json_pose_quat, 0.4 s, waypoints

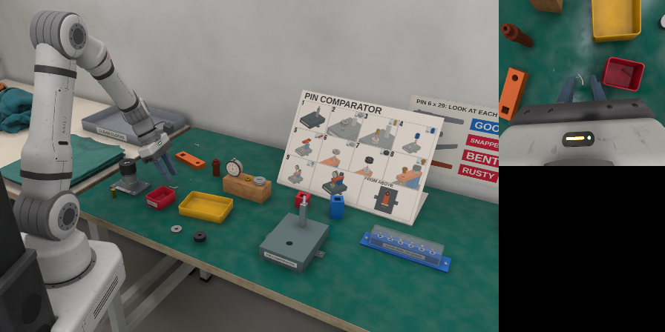R 451 -150 52, -6 -42 -90, -99 14 0, 30. Camera -673 -610 746, 86 16 -49, 18 -98 0
{"arm": {"position": [0.451, -0.150, 0.052], "rotation": [0.165, 0.638, -0.738, 0.145], "gripper": 0.030}}

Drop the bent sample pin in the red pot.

{"arm": {"position": [0.452, -0.150, 0.013], "rotation": [0.167, 0.619, -0.755, 0.139], "gripper": 0.020}}
